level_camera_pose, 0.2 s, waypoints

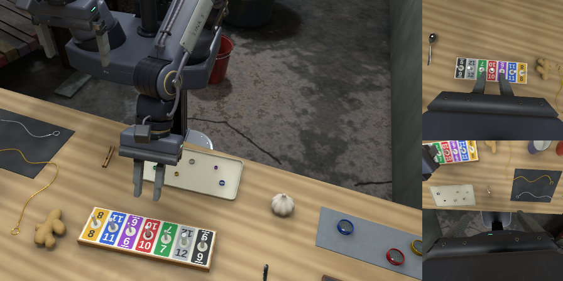R -254 415 620, 0 100 0, -98 0 20, 110. L -98 577 399, -9 87 -49, -98 0 20, 28. Camera 721, 3 73 69, 100 -5 0
R436604405500600500402500520110 L476644350491587451402500520028

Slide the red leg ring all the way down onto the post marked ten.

L476644351491587452402500520028
